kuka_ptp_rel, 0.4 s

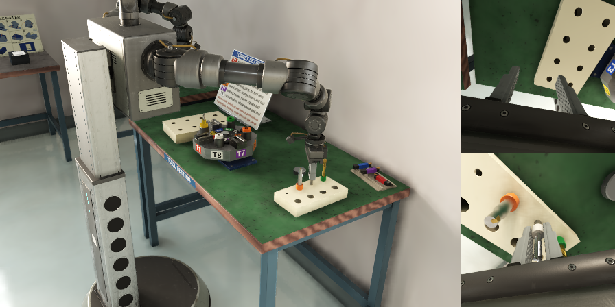R joints 90 49 -123 88 -57 1 -16, 515 -429 74, 0 0 -100, 56 83 0, 18. L joints 114 57 -122 118 -74 6 -34, 441 399 232, 0 0 -100, -3 -100 0, 58. Torso joints 813. Base. Camera -513 -1501 889, 48 75 -45, 84 -54 0

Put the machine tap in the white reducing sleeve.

R: PTP_REL {A1 5.91, A2 -2.03, A3 1.96, A4 15.70, A5 -5.86, A6 -2.82, A7 15.92}
R: GRIP(0.0)
L: PTP_REL {A1 -0.08, A2 -0.06, A3 -0.02, A4 -0.18, A5 0.05, A6 0.02, A7 -0.12}
